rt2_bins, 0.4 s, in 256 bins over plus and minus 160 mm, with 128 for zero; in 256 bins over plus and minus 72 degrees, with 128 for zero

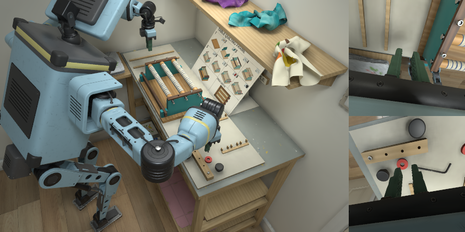R 348 -534 98, 0 0 -100, 31 95 0, 20. L 582 96 175, 0 0 -100, -38 -93 0, 20. Base. Camera -256 -940 992, 50 49 -71, 72 -69 3

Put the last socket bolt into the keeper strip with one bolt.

0 95 81 110 128 128 110 209 120 103 127 128 128 207 209 128 128 128
